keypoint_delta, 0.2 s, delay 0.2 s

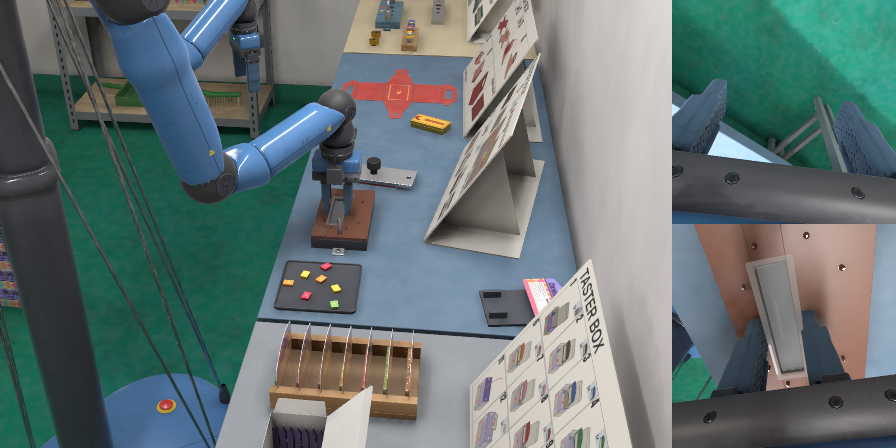R -7 923 1513, 0 100 0, 99 0 -12, 32. L -228 831 1972, 0 100 0, -40 0 92, 94. Base. Camera 965, -1 54 84, 100 1 0

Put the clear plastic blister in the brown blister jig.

R500500500485501502515501498 L500500500 B500500500
